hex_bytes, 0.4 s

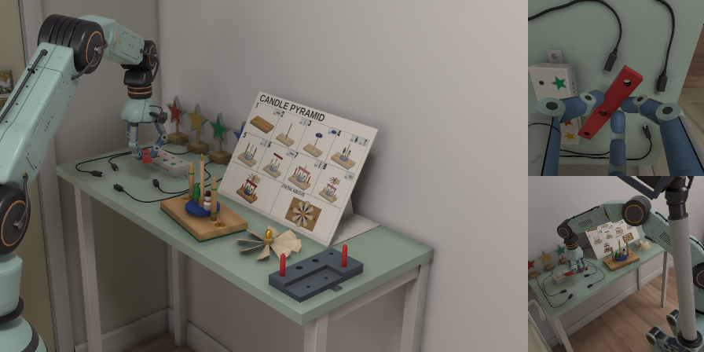R -293 647 1725, 0 100 -1, -97 0 -24, 17, tips 0 -24 146, 10 9 144, -9 8 143. Base. Camera 724, 1 38 93, 100 -2 0

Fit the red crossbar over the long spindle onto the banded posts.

92276A72381E826B8CFB48008008008008008007F07FA80B800800800
